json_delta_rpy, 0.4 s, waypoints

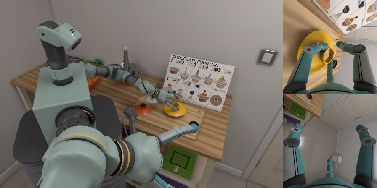R 258 -405 446, 80 19 -57, 46 -81 36, 142, tips 0 -82 147, 71 41 147, -71 41 147. L 604 174 77, 81 -10 -57, 58 27 77, 48, tips 0 28 147, 13 -7 147, -47 -26 148. Camera 103 -636 820, 26 76 -59, 95 -32 0

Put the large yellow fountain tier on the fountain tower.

{"right": {"position": {"x": 0.1, "y": -0.1, "z": -0.1}, "rotation": {"roll": -0.1, "pitch": 0.0, "yaw": 0.0}}, "left": {"position": {"x": -0.9, "y": 2.8, "z": 17.3}, "rotation": {"roll": -0.1, "pitch": -0.1, "yaw": 0.5}, "grip": 0.23, "thumb": {"thumb_x": 0.0, "thumb_y": 0.3, "thumb_z": -0.1}, "index": {"index_x": -7.6, "index_y": -1.7, "index_z": -2.2}, "middle": {"middle_x": 8.9, "middle_y": 3.9, "middle_z": -0.3}}}
